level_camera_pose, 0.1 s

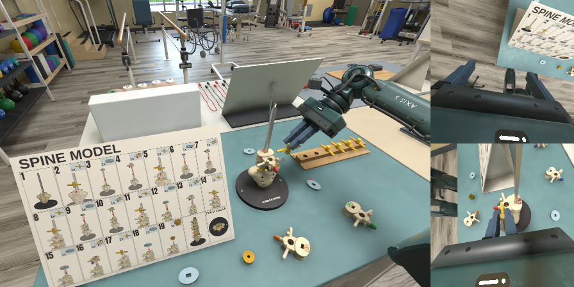R 203 330 426, -67 71 -21, -30 0 95, 12. L -387 145 136, 0 100 0, 95 0 31, 110. Base. Head -18 38. Camera 525, 0 62 79, 100 0 0
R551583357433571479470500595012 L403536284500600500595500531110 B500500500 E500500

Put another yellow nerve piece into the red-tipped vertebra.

R550582357433571479470500595000
